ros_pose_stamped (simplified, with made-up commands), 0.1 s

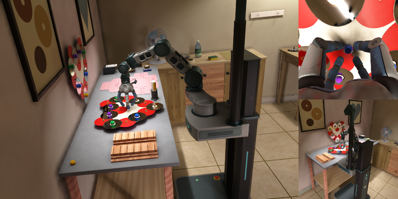R 533 -271 54, 4 2 -100, -5 100 1, 42, tips 0 -30 157, 31 0 158, 0 31 158, -30 0 158. Base. Camera 390 1329 793, -1 -91 -41, -100 5 -9
pose: {position: {x: 0.5334, y: -0.2710, z: 0.0539}, orientation: {x: -0.024, y: 0.999, z: 0.007, w: 0.020}}
gripper: {position: 0.0419}
thumb: {thumb_x: 0.0000, thumb_y: -0.0302, thumb_z: 0.1574}
index: {index_x: 0.0305, index_y: 0.0000, index_z: 0.1577}
middle: {middle_x: 0.0000, middle_y: 0.0307, middle_z: 0.1579}
ring: {ring_x: -0.0303, ring_y: 0.0000, ring_z: 0.1578}
base: {forward: 0.0000, left: 0.0000, turn_left: 0.000}

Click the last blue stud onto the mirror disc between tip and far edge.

pose: {position: {x: 0.5331, y: -0.2719, z: 0.0408}, orientation: {x: -0.026, y: 0.999, z: 0.006, w: 0.028}}
gripper: {position: 0.0420}
thumb: {thumb_x: 0.0000, thumb_y: -0.0303, thumb_z: 0.1574}
index: {index_x: 0.0306, index_y: 0.0000, index_z: 0.1579}
middle: {middle_x: 0.0000, middle_y: 0.0308, middle_z: 0.1579}
ring: {ring_x: -0.0304, ring_y: 0.0000, ring_z: 0.1580}
base: {forward: 0.0002, left: 0.0000, turn_left: 0.000}
